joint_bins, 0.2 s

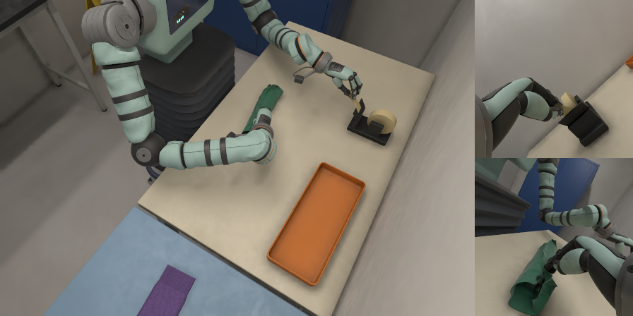R joints 30 31 -29 92 131 -98 -29, 366 -69 44, -35 37 -86, -9 90 42, 0, tips 11 49 100, 17 34 102, 3 40 105. L joints 27 14 -26 105 -6 -66 63, 581 109 116, 61 0 -79, -79 0 -61, 0, tips 13 -35 104, 17 -44 106, 4 -42 105. Torso joints 271. Base. Camera 659 -655 883, -28 44 -85, 85 53 -1

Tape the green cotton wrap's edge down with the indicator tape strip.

128 128 128 128 128 128 128 0 128 128 128 128 128 128 128 128 128 128 128 128 128 128 128 128 0 128 126 127 128 130 127 128 128 128 128 128 128 128
